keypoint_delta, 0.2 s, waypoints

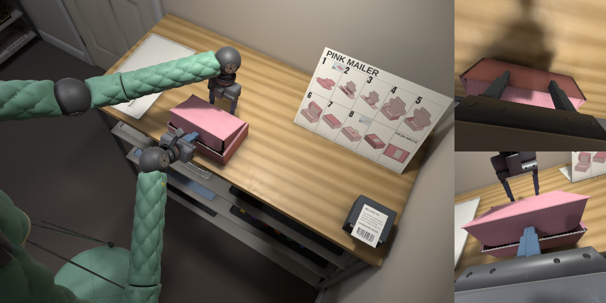R -127 983 606, 49 49 72, 83 0 -56, 0. L -35 1020 756, -11 98 -17, 83 0 -56, 79. Base. Camera 1095, -1 87 48, 100 2 0

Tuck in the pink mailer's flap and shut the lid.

R490500485495505501502505496 L499500499501500500502501502 B500500500
